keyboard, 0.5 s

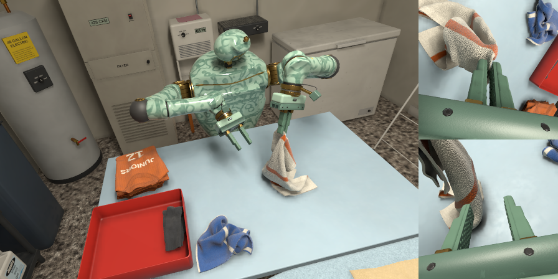R 55 620 781, 46 54 -70, -85 5 -52, 41. L 183 526 719, -23 92 -32, -82 -36 -44, 6. Base. Camera 1584, -7 60 80, 99 12 0

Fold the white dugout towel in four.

R> d4 f2 w2 k2 q3 j1 L> a5 f7 s1 i1 q1
